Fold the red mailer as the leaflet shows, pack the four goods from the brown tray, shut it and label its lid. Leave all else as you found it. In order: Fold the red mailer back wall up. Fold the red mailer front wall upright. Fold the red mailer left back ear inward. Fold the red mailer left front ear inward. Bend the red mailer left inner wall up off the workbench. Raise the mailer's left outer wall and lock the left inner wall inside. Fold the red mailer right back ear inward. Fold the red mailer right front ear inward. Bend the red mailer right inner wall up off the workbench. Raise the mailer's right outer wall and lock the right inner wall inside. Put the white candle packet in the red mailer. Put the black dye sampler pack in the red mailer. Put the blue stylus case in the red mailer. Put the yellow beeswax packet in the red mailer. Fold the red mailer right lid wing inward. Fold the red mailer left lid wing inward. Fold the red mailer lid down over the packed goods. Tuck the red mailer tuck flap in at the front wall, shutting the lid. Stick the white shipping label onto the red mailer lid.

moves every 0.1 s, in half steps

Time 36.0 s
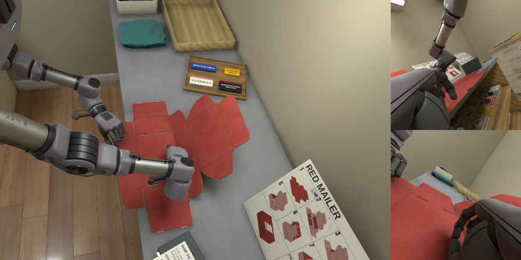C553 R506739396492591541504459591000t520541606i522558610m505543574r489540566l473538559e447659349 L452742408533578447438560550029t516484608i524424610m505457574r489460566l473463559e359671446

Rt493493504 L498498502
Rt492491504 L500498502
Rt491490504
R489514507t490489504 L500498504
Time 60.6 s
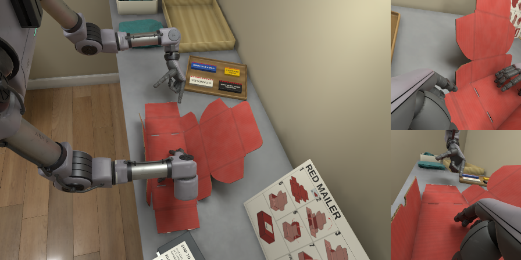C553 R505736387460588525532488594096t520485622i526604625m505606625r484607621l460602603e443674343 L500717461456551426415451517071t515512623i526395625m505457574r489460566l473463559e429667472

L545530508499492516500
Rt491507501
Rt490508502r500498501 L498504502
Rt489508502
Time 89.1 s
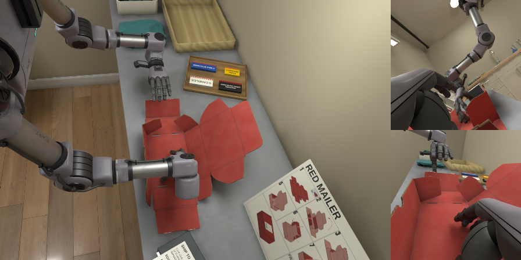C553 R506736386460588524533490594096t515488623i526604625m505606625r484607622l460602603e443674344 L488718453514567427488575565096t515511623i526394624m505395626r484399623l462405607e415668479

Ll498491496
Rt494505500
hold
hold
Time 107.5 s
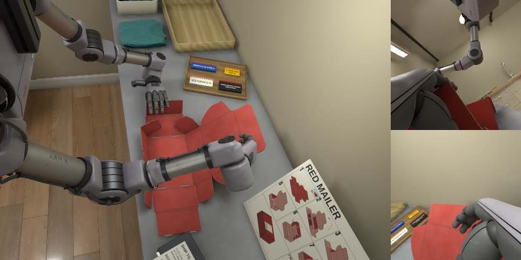C553 R555683384466561571593513534068t515505625i524588625m505588625r486588622l464587610e468664332 L487721436516550415491587549096t515512623i526394624m505394626r484394622l461399604e429665460

R549476510504530518500
R553476511504528518500
R564478517505526516500
R570486518505520512500
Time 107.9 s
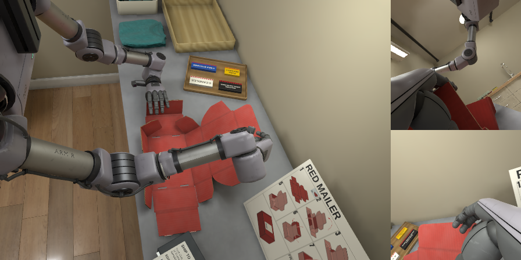C553 R568678387473554580596525516068t515505625i524588625m505588625r486588622l464587610e475658335 L487721436516550415491587549096t515512623i526394624m505394626r484394622l461399604e429665460

R570498516503512508500
R563510513
R555524511
R549532510
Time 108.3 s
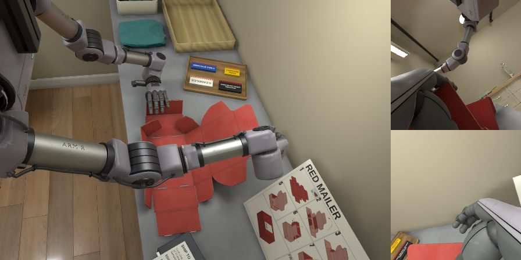C553 R580680390474553581595527513067t515505625i524588625m505588625r486588622l464587610e487646336 L487721436516550415491587549096t515512623i526394624m505394626r484394622l461399604e429665460

R535538507
R518542504
R498542502
R486540499
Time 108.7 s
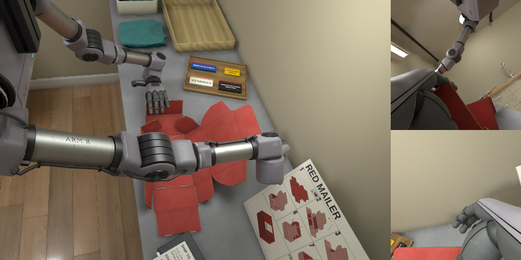C553 R584690391475553581596527513067t515505625i524588625m505588625r486588622l464587610e495637336 L487721436516550415491587549096t515512623i526394624m505394626r484394622l461399604e429665460

R474534496
R467524495
R476514496
hold
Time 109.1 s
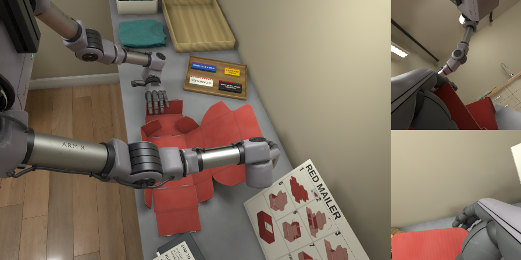C553 R578694390475553581596527512067t515505625i524588625m505588625r486588622l464587610e488646336 L487721436516550415491587549096t515512623i526394624m505394626r484394622l461399604e429665460

hold
hold
R488490497500498500500t500501500i500497500m500498500r500499500l500500499
R478478498502496500500t500504500i499494500m500495500r500495500l501497500
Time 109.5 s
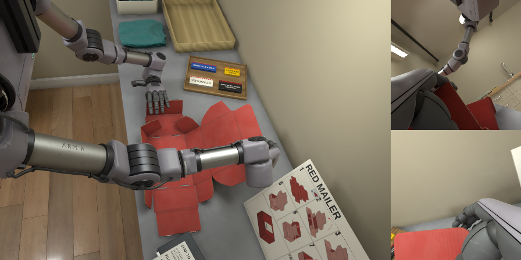C553 R578693390474553581596526513067t515505625i524587625m505588625r486588622l464586610e487647336 L487721436516550415491587549096t515512623i526394624m505394626r484394622l461399604e429665460

R470472497504496502500m500495500l501498499
R467468495504496502500t500504500i499494500m500495500r500495500l500500499
R465470493504494502500t500504500i499494500m500495500r500495500
R465472493504494502500t500504500m500495500r500495500l500498499
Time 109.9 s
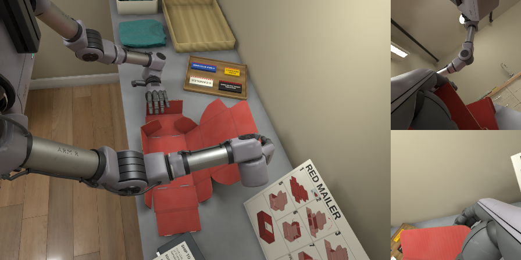C553 R570686389471551581595527517055t515510625i523580625m505582625r486582622l464583610e480655335 L487721436516550415491587549096t515512623i526394624m505394626r484394622l461399604e429665460

R465474493504496502500t500504500i500495500m500495500r500495500l501496500
R465476493504496500500t500504500i500495500m500495500r500495500l501496500
R467480493504496498500t500504500m500495500r500495500l501495500
R469482493504496498500t500504500i500496500m500495500r500495500
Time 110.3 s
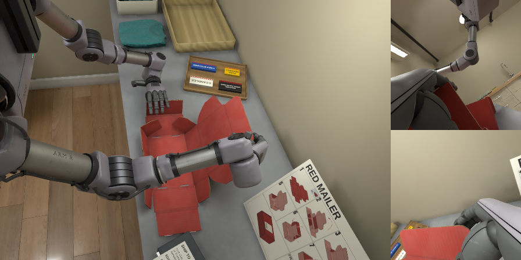C553 R562681387470549582595526520043t515516625i523574625m505574625r487575622l466577609e473660334 L487721436516550415491587549096t515512623i526394624m505394626r484394622l461399604e429665460

R467482495504494498500t500504500i500496500m500495500r500495500l501496500
R467482495506494495500t500505500i500496500m500495500r500495500l501495500
R471486494t500505500i500496500m500495500r500495500
R477490494504498498500t500505500i500496500m500495500r500494500l501496500
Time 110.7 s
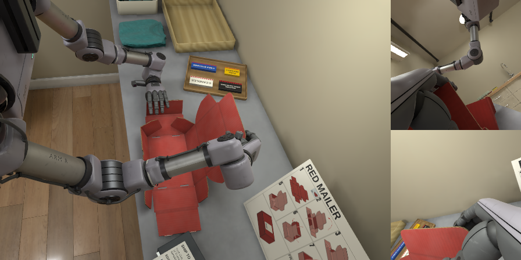C553 R555677386468547582595522523033t515521625i522569625m505568625r487568622l467572609e468664333 L487721436516550415491587549096t515512623i526394624m505394626r484394622l461399604e429665460

R482492498502498498500t500505500i500496500m500495500r500495500l501495500
R486494497502498496500t500505500i500496500m500495500r500494500l501495500
R488496497t500506500i500496500m500495500r500494500l501495500
R490496497502498498500t500506500i500495500m500495500r501494500l501495500
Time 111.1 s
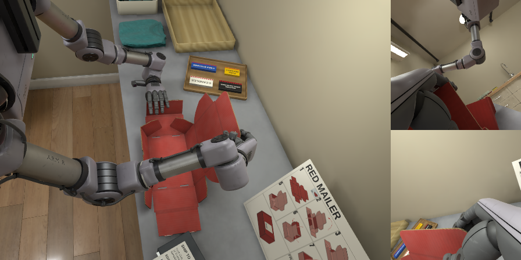C553 R553676386469547582595520524023t515526625i522566625m505563625r488562622l468567609e464666332 L487721436516550415491587549096t515512623i526394624m505394626r484394622l461399604e429665460

R490494499502498498500t500506500i500495500m500495500r501494500l501495500
R492496499t500505500i500495500m500495500r501494500l501495500
R494498499t500506500i500495500m500494500r501494500l501495500
R496500498502498498500t499506500i500495500m500494500r501494500l501494500
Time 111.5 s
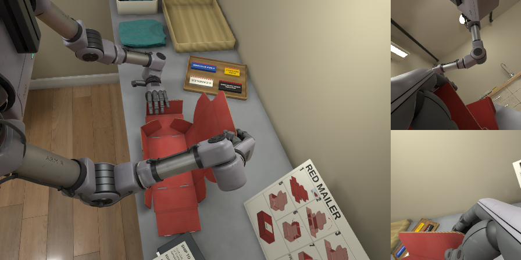C553 R551675385469547582595519525010t516533625i522560625m505557626r489555622l469560610e463666332 L487721436516550415491587549096t515512623i526394624m505394626r484394622l461399604e429665460

R496500500t499506500i499495500m500494500l501494500
R498500500500500500500t500506500i499494500l501494500
Rt500506500i499494500
Rt501506498i500497499m500497499r500498500l501495500
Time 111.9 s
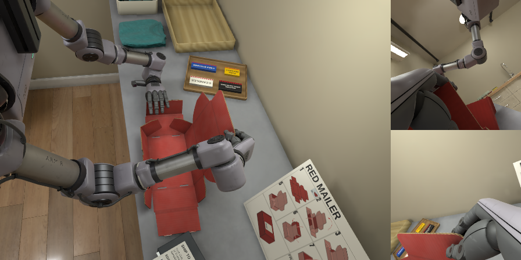C553 R550675385468547583595518526000t515538626i521554626m505552626r489550622l471553610e462667332 L487721436516550415491587549096t515512623i526394624m505394626r484394622l461399604e429665460

Rt502516494i499493497m500495497r500497500l501496500
Rt503524488i499489494m500492495
Rt503525488i499487494m500492495r500495498
Rt503526489i499486494m500490496r500494497l500498500
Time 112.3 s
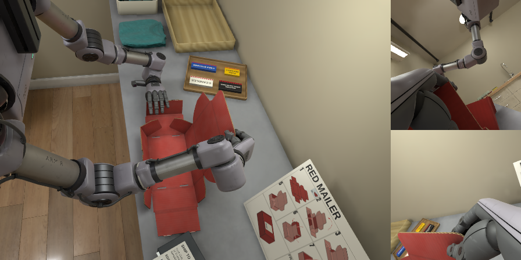C553 R550675385468547583595518526000t515540624i521554625m505551625r489549622l471549610e462667332 L487721436516550415491587549096t515512623i526394624m505394626r484394622l461399604e429665460

Rt503525489
R500502500m500491496 L496500498500498500500
R500506500r500496498 L494500497500494500500
R498506498 L493500495502492500500
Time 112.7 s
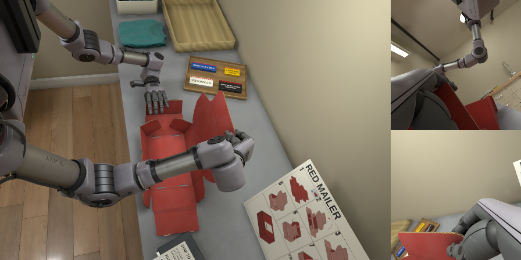C553 R550676385468547583595518526000t515540624i521554625m505551626r489548622l472548610e462667332 L486721435518550416490586549096t515512623i526394624m505394626r484394622l461399604e426666460

R494504499500500498500 L495498492502490502500
R484502497501500494500 L497498488502490502500
R474500496501500490500 L495498486502488500500
R465500495501500488500 L499496486502488500500
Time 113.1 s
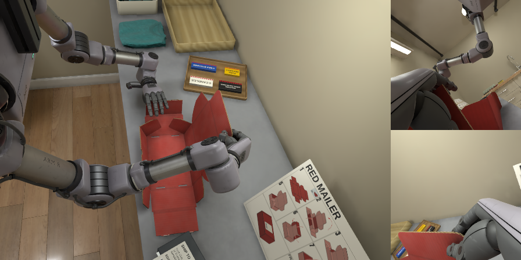C553 R548675385471548583596513526000t515540624i521554625m505551626r489548622l472548610e459668331 L486721433524552418486585550096t515512623i526394624m505394626r484394622l461399604e416669460

R461500493503500488500 L499496486504488502500
R465502495503500490500 L502488482504484502500
R474504496501498492500 L504480476504482502500
R474506496499498494500 L506476471502486502500
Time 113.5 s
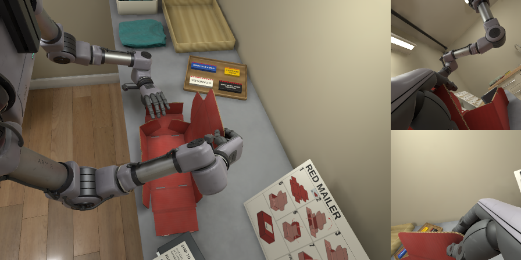C553 R542673384475548584596503526000t515540624i521554625m505551626r489548622l472548610e451671331 L487717429533556424478583551096t515512623i526394624m505394626r484394622l461399604e405670459

R473506494501500494500 L506476471500490500500
R467506493501500490500 L504478472
R461506493501500488500 L502484474498496498500
R459506492501500488500 L504488478
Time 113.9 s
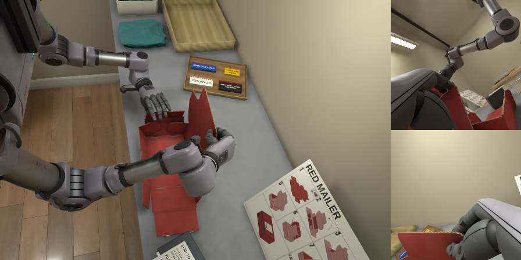C553 R535672383480549585596494526000t516540624i521554625m505551626r489548622l472548610e444674331 L489713423536555425476584550096t515514622i526394624m505394626r484394622l461399604e399671457

R459506492501500488500 L502492480502498500500
R473508494 L501498488502500502500
R488510497500498498500 Lt500497501
Rt501525489m500491495
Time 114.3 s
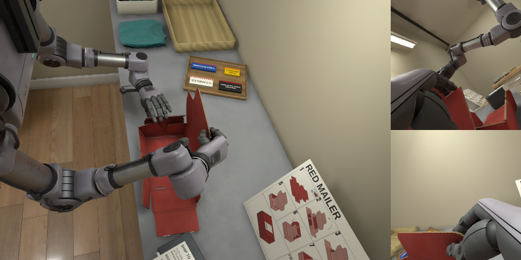C553 R532672382483549585596489526000t516540624i521554625m505551626r489548622l472548610e438675331 L489713421536556425475583551096t515514622i526394624m505394626r484394622l461399604e398671455

Lt499496501
hold
Rt502529486i499484493m500489494r500495498 Lt500497501i499505501m500501500r500502500l500502501
R496510498t503536480i498480490m500487493r500494497 L500502498502502500500t500499500i499508501m500505499r500505500l501504502
R494512499t503537479i498479490 L498504496506504501500i499510501m500508500r501508499l501506503
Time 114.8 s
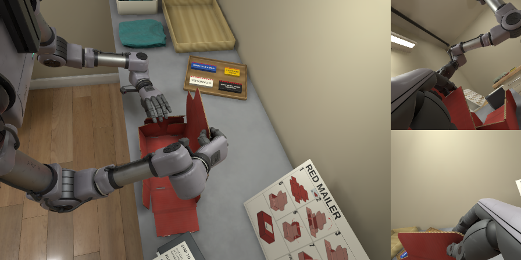C553 R532672382482549585596489526000t515541624i521554625m505551626r489548622l472548610e438675330 L489713421536556425476583551096t515513623i526398625m505394626r484395622l461401605e398671455

R492512497498500500500 L498506496508506503500i499510500m500510500r501510499l502507503
R492512497t504537479i498479489m500486492 L496506496508506503500i499510500m500511500r501510500l502508503
R492512497500500500500 L496506496506504503500i500504500m500511500r501510500l501504501
R492512497 L494508497506504503500t500499501i500504500m500505500r501506500l501502501
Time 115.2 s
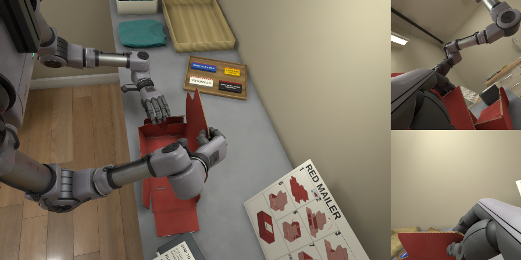C553 R531672382483549585596488526000t515541624i521554625m505551626r489548622l472548610e437675330 L489714421532561428476579557089t515513622i524411625m505407625r485407622l463410609e399672455

R492512497498500500500 L494508497506504503500i500503500m500505500r500505500l501503501
R492512497 L496506496506504503500t500484504i500504500m500501500r500501500l501505501
R492512497498500500500 L494506497506504503500t501467504i499511500m500505500r500503500
R492512497 L494506497506504503500t502452501i499518499m500508499r500505500
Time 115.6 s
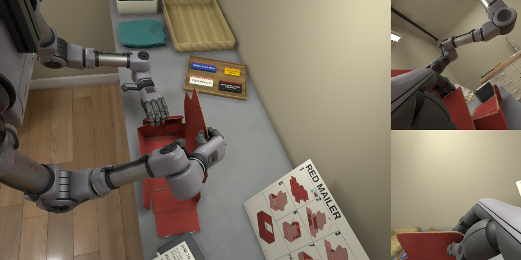C553 R530672382483549586595486526000t515541624i521554625m505551626r489548622l472548610e436675330 L488716421528566430476575562081t515509624i524414625m505413625r485411622l464413609e399672454

R492514497498500500500 L496506496504502504500t502451499i498521498m500509499r501507500l500503500
L495504494504502502500t502452497i498523498m500508499r501508500l501505500
L493504495502504500500t501453496i498521497r501508500l501506500
L493504495502504500500m500504499r501508500
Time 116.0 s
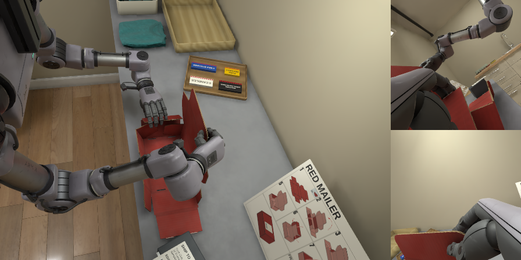C553 R529672381484549586595485526000t515541624i521554625m505551626r489549622l472548610e435675330 L486717421525570434475571566071t516505625i524417625m505420625r486414622l464415609e398672454

R494514501 L496502496502504500500l500504501
L494502497500504500500t499455496i499518498r501507499
Lt498457497l500504501
L496498496498504498500t498459497i499517499l500504501
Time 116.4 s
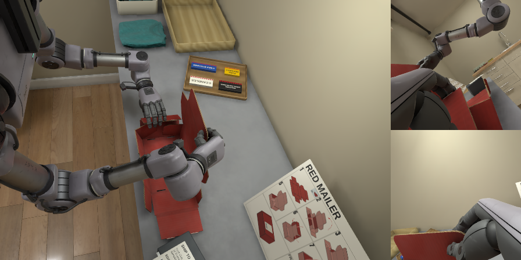C553 R529672381484549586595485526000t515541624i521554625m505551626r489549622l472548610e435675330 L485718421524572435474569568068t517502625i524418625m505420624r486416622l464416609e397672453

Rt503536480r501493496 Lt498461498m500502500l500504501
L498498496t497462498i499517499l500504501
L498498496498502498500l500504500
L492498495504492502500i499518498l500504500
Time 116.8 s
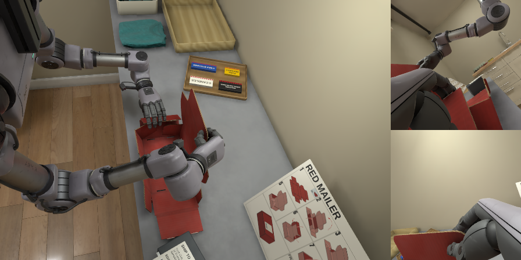C553 R529672381484549586595485526000t515541624i521554625m505551626r489549622l472548610e435675330 L485719421524573436474569568069t517502625i524417625m505420625r486416622l464416609e397672453

L485498493508480503500i499518498l500504500
L483498491508472503500
Ri498479490l500497499 L483498493506468501500t498466499i499516499l500504501
L485498493504468500500t501469499i499514499m500501500l499501501
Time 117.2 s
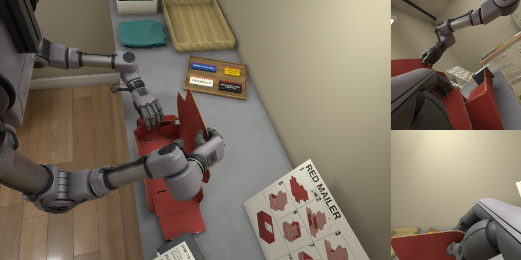C553 R529672381484549586595485527000t515541624i521554625m505551626r489549622l472549610e435675330 L482718420533577446459564565066t511500624i524418625m505420625r486413622l465419609e384671451

L485500491502466500500t503473500i500511500r501508500l500499500
L485502487500464500500t506475501i500510500m500501500
L485504485498464500500t507478501i500509500m500499500r500508500l500501500
L486504483498462500500t510481501i500509500r500505500l500502500
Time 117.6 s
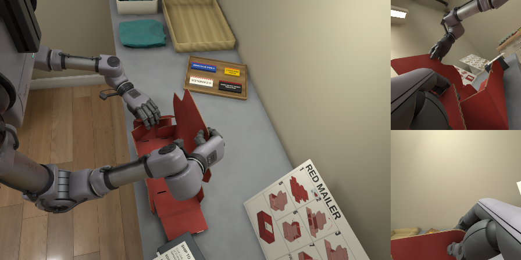C553 R529672382484549586595485527000t515541624i521554626m505551626r489549622l472549610e435675330 L480718419546577456446563555064t507499624i524419625m505419625r485410622l464416609e372668446

L490506479496462500500t512483502i500506500m500499500r500503500l500503501
R495512494 L492508477492464499500t513484502i500503500r500503500l499503501
R495512494498502500500 L496508476492462497500t514486502i500500501m500499500r499503501l499503501
L496510476490460497500t515486502i500499500r499504501l499502500
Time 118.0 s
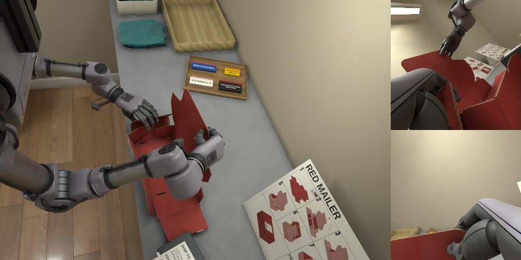C553 R529672382484549586595485527000t515541624i521554626m505551626r489549622l472549610e435675330 L480717417559574468438567540066t507500624i524420625m505418625r485402620l464416609e363667434

L498510476490464499500t516483502i500502500r500508502l498501500
L498512482492476501500t516478502i499506500m500501500r500513502l498500500
Lt515474501i499507500m500502500r500515503l498501500
L495514490491492507500r500514503l498501500
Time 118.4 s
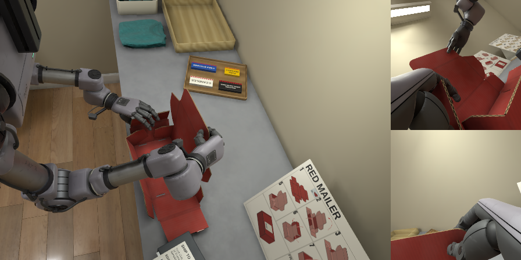C553 R529672382484549586595484526000t515541624i521554626m505551626r489549622l472549610e435675330 L480717415567571477436570530066t511501624i523422625m505419625r484397620l464416609e360666427

Rt502535481i498478489 L497514488491494507500t514476501i500503500r499510503l497501500
Lt515479501i500499500r499509503l498502500
Lt514481501i500498500m500499500r499509503l497502500
Lt513483501i500498500m500498500r499508503l497502500
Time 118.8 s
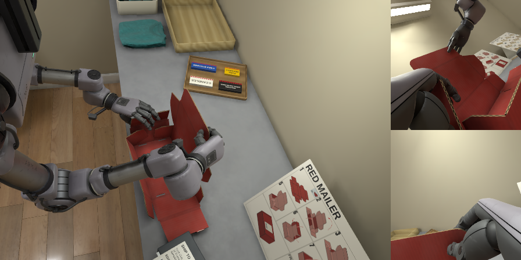C553 R529672382484549586595484526000t515541624i521554626m505551626r489549622l472549610e435675330 L480717415566571478435570529066t512500624i524420625m505419625r484394620l464416609e360665426

Li500501500m500497500r499509503l497502500
L497514488490498505500t513477501i499505500m500499500r500522504l497502501
L499512488488502503500t514463498i499512499m500506499r501523504l497501501
L503512490488508499500t505457496i499515498r501510503l501503501
L505514492488512495500t505454493i499517497m500510499r501509502l500503501
